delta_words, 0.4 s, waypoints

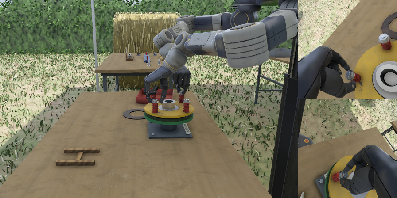R 137 271 1052, 0 100 1, 54 1 -84, 4, tips 14 33 124, 16 59 125, 7 44 66, -10 41 59, -22 41 54. L 24 274 931, 1 100 0, 97 -1 -25, 15, tips 15 -26 124, 15 -68 125, 7 -44 74, -10 -41 66, -22 -39 60. Base. Camera 424, 0 28 96, 100 1 0

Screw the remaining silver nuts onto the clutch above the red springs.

R away 1 cw 37 close 4t504517494i503485494m500501497r500501497l500501497 L left 1 up 1 away 1 ccw 6 close 1t500500500i499501500m500500500l501500500 B500500500
